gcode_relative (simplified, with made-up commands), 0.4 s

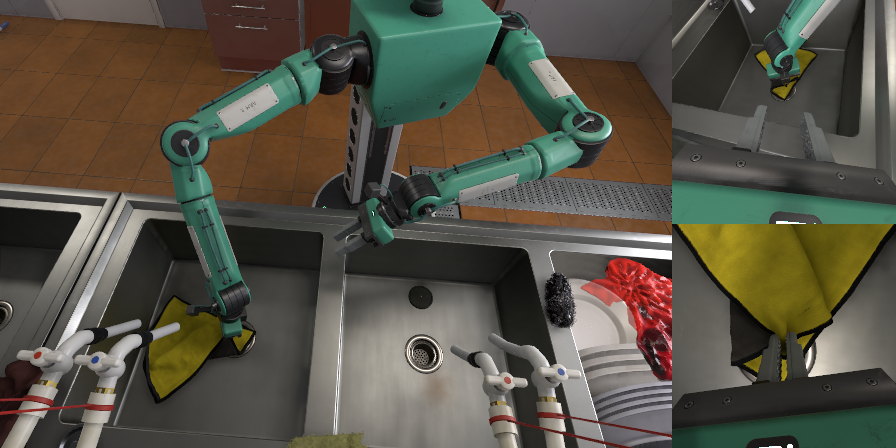R 475 -671 34, 2 -26 -97, -100 -5 -1, 7. L 471 -345 362, -1 -82 -58, -94 21 -28, 40. Camera 875 -512 1089, -52 20 -83, 30 95 4

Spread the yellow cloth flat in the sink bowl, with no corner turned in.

T1 G91 G1 X11.6 Y14.2 Z24.8 A-5.9 B-1.6 C3.9 S5.9
